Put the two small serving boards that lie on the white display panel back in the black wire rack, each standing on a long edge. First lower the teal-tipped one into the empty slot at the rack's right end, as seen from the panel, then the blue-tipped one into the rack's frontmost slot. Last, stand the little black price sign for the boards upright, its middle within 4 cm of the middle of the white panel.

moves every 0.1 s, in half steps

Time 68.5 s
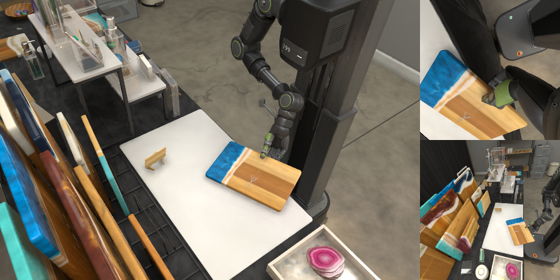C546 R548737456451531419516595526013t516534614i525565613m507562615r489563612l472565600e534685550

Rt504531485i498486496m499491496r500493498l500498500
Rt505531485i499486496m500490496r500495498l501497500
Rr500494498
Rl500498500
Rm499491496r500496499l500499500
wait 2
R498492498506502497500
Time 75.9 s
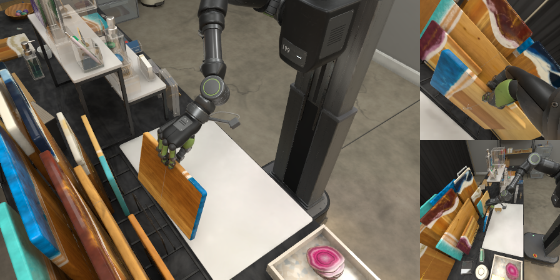C546 R476679401477595481428470438009t516536613i524561612m507561614r489560611l473558599e505605496

R475510478502514502500i499490497r499496499l499499500
R472512482
R474516484502506500500
R475518489
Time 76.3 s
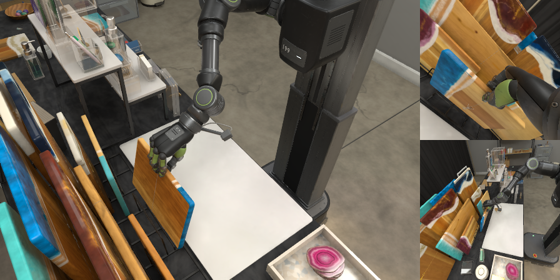C546 R470683397476596484424471441009t516536613i524561612m507561614r488561611l472557599e507611491

R479520489500500500500t505530485r500495498l500501500
R483520492500500500500
R491522495500500498500
R496522497
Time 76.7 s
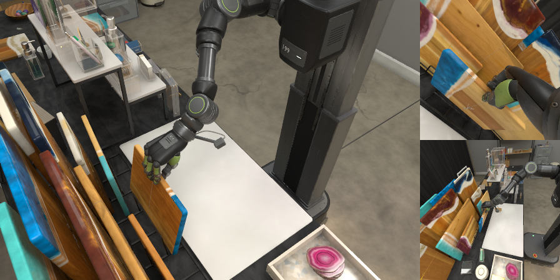C546 R467688395477596485424473441009t517536613i524562612m507561614r488560611l472556599e507616488

R498518500500500500500
R502512500
R502506500
R502502500500500500500
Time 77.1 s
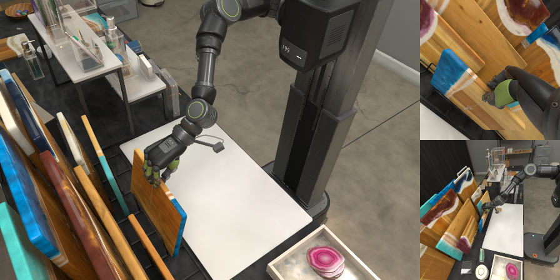C546 R466691395477596485424473441009t517536613i524561612m507561614r488560611l472557599e508619487

R502498500
hold
hold
R498494498
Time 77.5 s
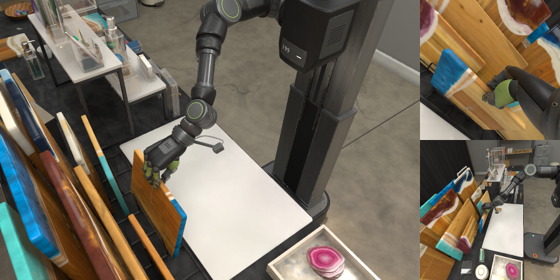C546 R466691395478596486424474441009t517536613i524561612m507561614r488560611l472557599e508619487

R493496495
R485498490
R480500485
R476500483t503529485r500496499
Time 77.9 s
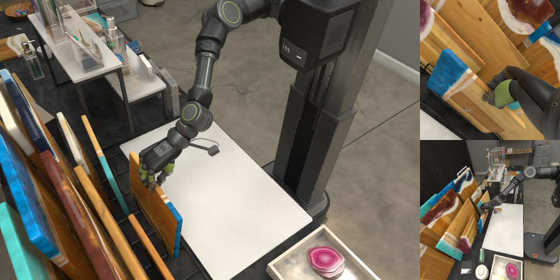C546 R463692393478597486424474441009t517536613i524562612m507561614r488561611l472557599e509622486

R474500480
R472498480
R474498480
R480498485497500504500
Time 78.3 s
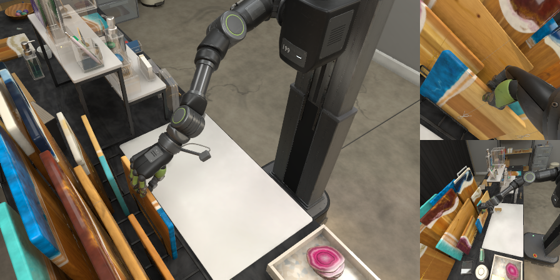C546 R458693389479597486423475441010t516536612i525563613m507561615r488561612l472557599e512630482

R487498490
R493496495
hold
hold
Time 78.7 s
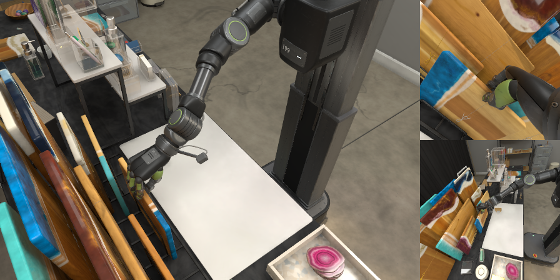C546 R456693388478597486423474441010t516536612i525563613m507561615r488562612l472557599e514634481

R500494500
Rt505529486m499490496r500494498
R500496500500500502500t502516495i500494499m499495498r500497499
Rt499500500i500501500m500499500r500500501l500501500
Rt500499500m500501500r500501500
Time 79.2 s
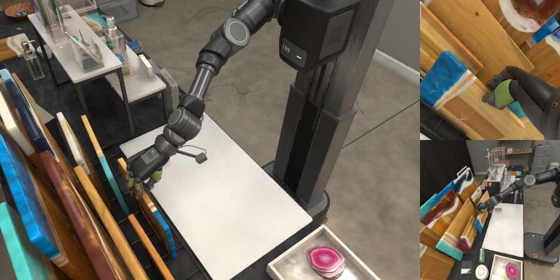C546 R456693388478596486423474441012t516534613i525563613m507562615r488562612l472557599e515635480

Rt500500499i500502500m500502499r500502500l500502500
Rt501500499i500503501m500503500r500503499l500504501
Rt501500499i500505501m500503500r500504500l499505501
Rt501494500i500511501m500510500r500509500l499513501
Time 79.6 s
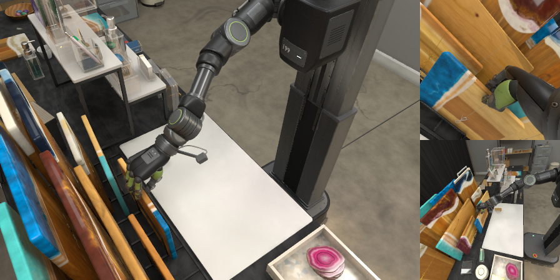C546 R456693388477596485424473441018t516532612i525567613m507565615r488566612l472560599e515635480

Rt500488501i500514501m500510500r500513500l499520499
Rt500486501i500514500m500514500r500511500l499521498
Rt500491500m500511500r500510500l500514498
Rr500507500
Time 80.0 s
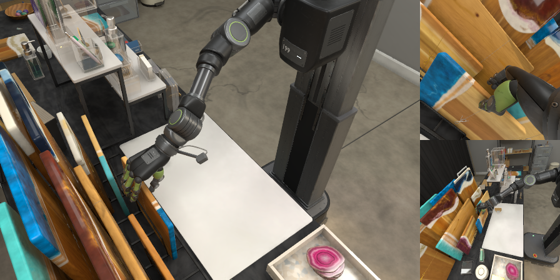C546 R456693388477596486424473441045t516519613i524580614m507580615r488579612l472581598e515635480

hold
hold
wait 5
R504494501
R504488499500500498500
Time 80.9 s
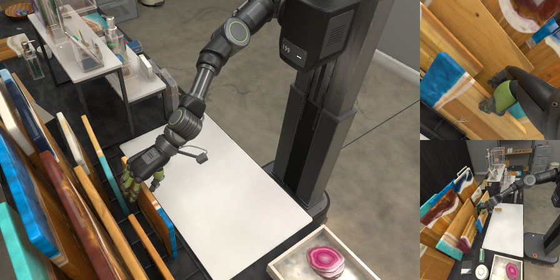C546 R456693388477596486424473441047t516518613i524581614m507582615r488582612l472583597e515635480

R506476501
R508458501
R513444508
R526438518
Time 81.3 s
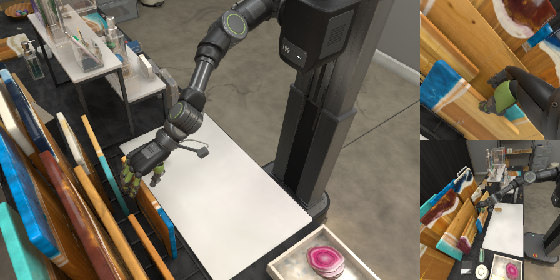C546 R457688388478597486423474441047t516518613i524581614m507582614r488582612l472583597e512628482

R542444530
R561454542
R563468545
R552478537
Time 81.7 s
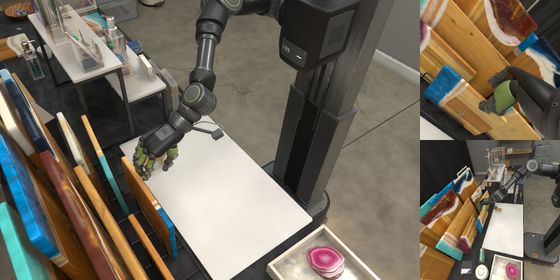C546 R467677395478596485424473441047t516518613i524581614m507582614r488582612l472583597e508611490

R531488522
R517496510
hold
hold
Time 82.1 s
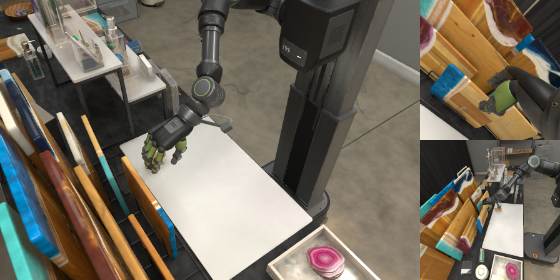C546 R471676398478596486423474441047t516518613i524581614m507582614r488582612l472583597e507608492

hold
R499504510498508498500
R495512524495518495500
R488526545489536490500
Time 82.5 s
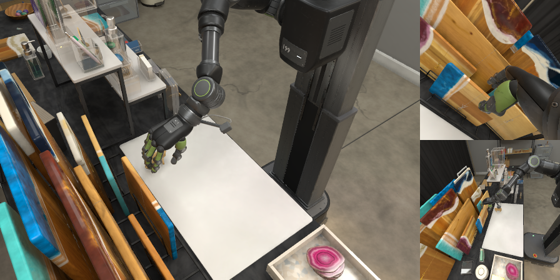C546 R470677399479597485420474446047t516518613i524581614m507582614r488582612l472583597e507608493

R481538564485550488500
R477550580481562487500
R474556587477570489500
R474560589475572493500
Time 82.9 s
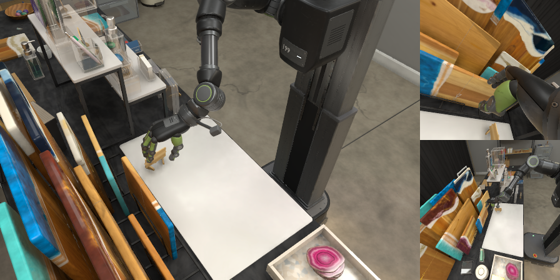C546 R466686413480596481404477483047t516518613i524581614m507582614r488582612l472583597e504609495

R474560591474574497500e481536508
R474562591474574501500
R476562592473572505500
R476562588475570509500
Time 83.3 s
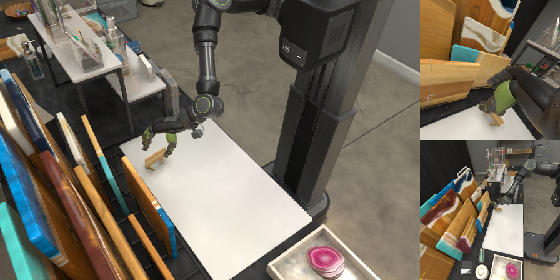C546 R461696428472593476406479528047t516518613i524581614m507582614r488582612l472583597e501616496

R479562584474566511500
R483562568478554511500
R487560553485542510500
R494546529491524507500
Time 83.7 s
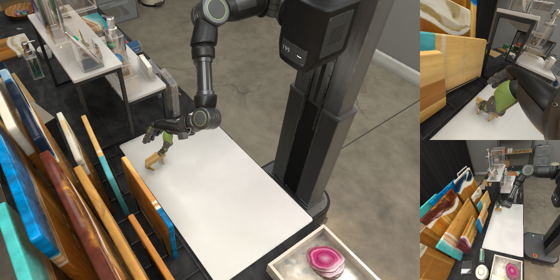C546 R456710444455586476429482568047t516518613i524581614m507582614r488582612l472583597e500626496

R500534514
R502516502
hold
R502498498500500500500
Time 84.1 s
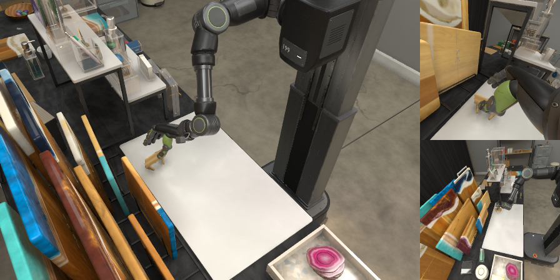C546 R455714446453585477432482571047t516518613i524581614m507582614r488582612l472583597e501630495

hold
hold
R502510502500502500500t500505500i500494500m500495500r500496500l500495501
R502524502500504500500
R499540504i500494500m500495500
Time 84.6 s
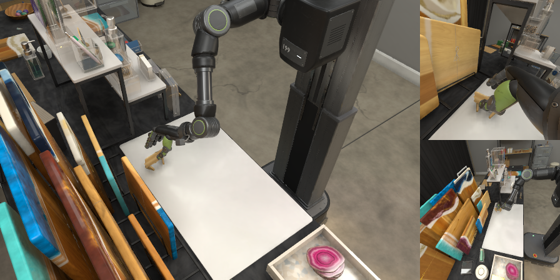C546 R455718446453585477433482573037t516522613i524573614m507578615r488579612l472578598e501631494

R497546506t500504501i501494500m500494500r500495500
R497542506i501494500m500494500r500495500
R499532506t500504500m500494500r500494500l500502500
R502516502t500506500i500495500m500494500r500493500l500504499
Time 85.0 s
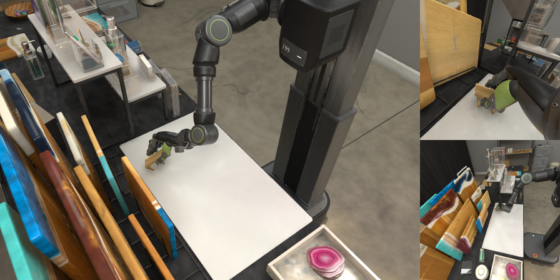C546 R454725447453585478434482573028t516525614i525566613m507572615r488574612l472578598e503638493

R502506502t500506500i500494499m500494500r500494500
Rt500505500m500494500r500493500
Rt500506500m500494500r500493500
Rt500506500i500496499m500494500r500493499
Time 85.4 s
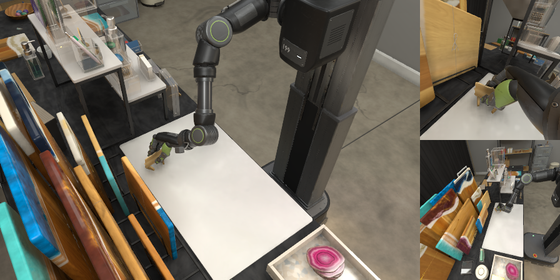C546 R454726447453585477434482573013t516532614i525561612m507563615r488565612l472579598e503639493

Rt500506500i500495499m500494500r500493499
Rt500506500m500494500r500494500
Rt500507499i500497499m500494499
Rt500506499m500495499r500495500
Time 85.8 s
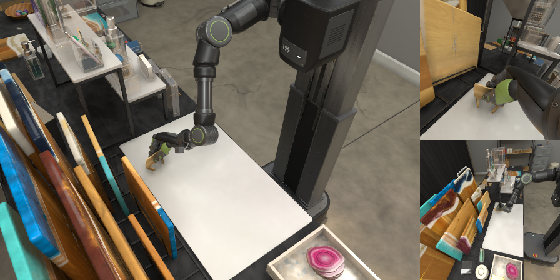C546 R454726447453585477434482573001t516539614i525556611m507557615r488558612l472579598e503639493

Rt500505500
Rt501506498i499497499r500493499l500499500
Rt502513494i499494498m499497498
Rt503518492i498491497m499496498l500498501
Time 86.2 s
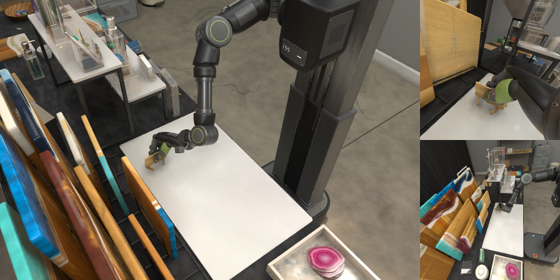C546 R454726447453585477434482573000t516540614i525556611m507555614r488553611l473576599e503639493

Rr500498499l499498500
Rt502517493r500498499
Rl500501500
Rr500499500l500504500
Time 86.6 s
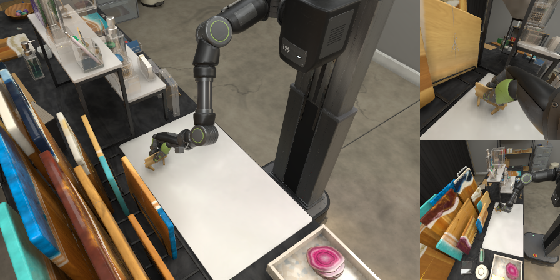C546 R454726447453585477434482573000t516540613i524555611m506555614r488553611l472575599e503639493

hold
Rr500498499l500499500
R502494500r500496499l500499500
R502486500l500498500
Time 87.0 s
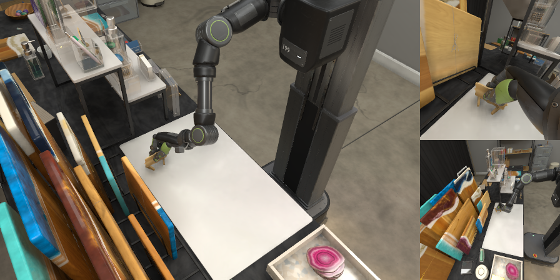C546 R454725447453585477434482573000t516541613i524555611m506555614r488553612l473574599e503638493

R510478497500496500500l500498500
R523474493500490500500
R542474487500478500500r500496499l499498500
R563482480500466500500
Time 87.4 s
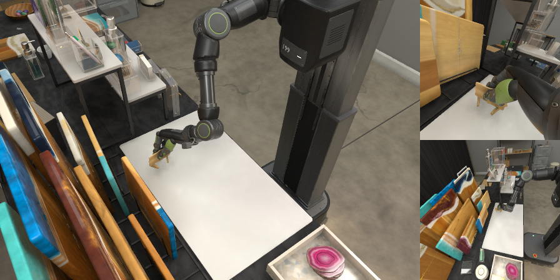C546 R460721445455585473427482566000t516540613i524555611m506555614r488552611l473569599e502633494

R582490475500456500500l499499500
R590496472500450500500l500498500
R595498470500448500500
R595500470500448500500l500498500
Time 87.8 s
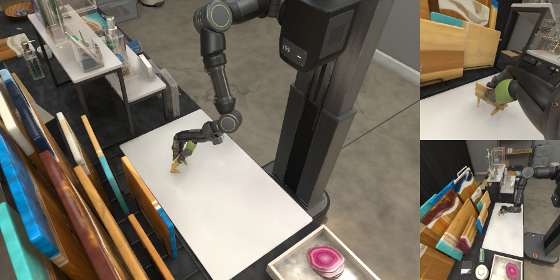C546 R477720440466585460409482538000t516540613i524555611m506555614r488552611l473565599e502627493

R595500468500448500500
R593500468500448500500
R584504473500452500500
R572512477500460500500
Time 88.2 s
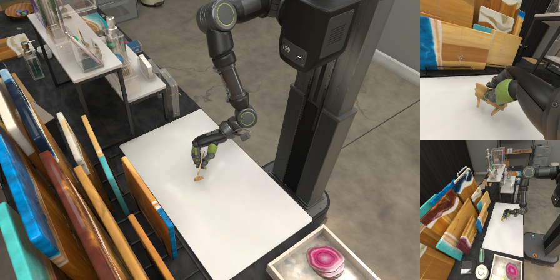C546 R494721434481585451402482506000t516540613i524555611m506555614r488552611l473564599e505624490

R551518482500472500500
R530524490500484500500
R513522496500492500500
R504516499
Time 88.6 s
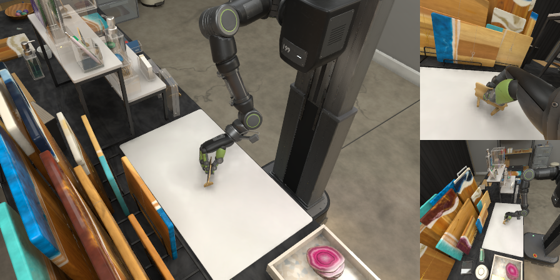C546 R500725432486585449402482496000t516540613i524555611m506555614r488552611l473564599e506627487

R500508500
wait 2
Rt502513496i499494498m500498499r500498499l500499500
Rt501505499i500498500m500499500r500499500l500499500
Rt500499500i500501500m500501500r500501500l500501500
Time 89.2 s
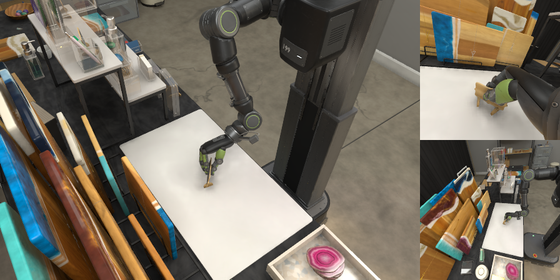C546 R500726432486585449402482496000t516540613i524555611m506555614r488553611l473563599e507628487

Rm500501500r500501500l500502500
Rt500499499i500502501m500502500r500503501l500503500
Rt500498499i500504501m500503500r500502500l500504500
R502500500t500495499i500509502m500508500r500507500l500507500
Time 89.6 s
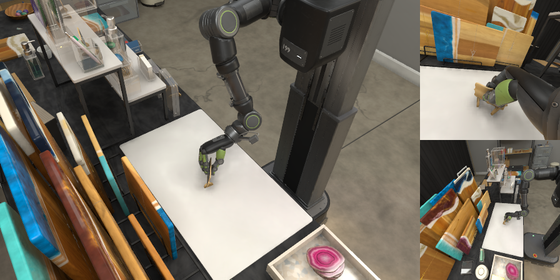C546 R500726432486585449402482496003t516537613i524556611m506557614r488555612l473564599e507628487

Rt500489500i500516503m500512500r500512499l500511499
Rt500486501i501519503m500514501r500522501l499514499
Rt500484500i501519501m500515500r500522500l499515497
Rt500490500i501513500m500513500l499510498
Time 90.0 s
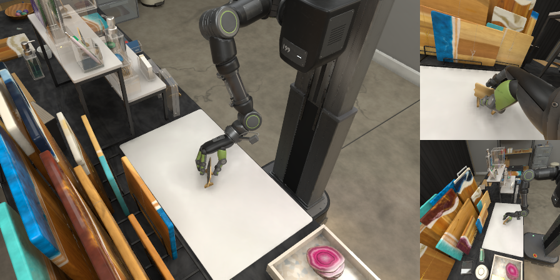C546 R500726432486585449402482496032t516524613i525573614m506572614r488575612l473577598e507628487

Ri500508500m500510500
hold
hold
hold
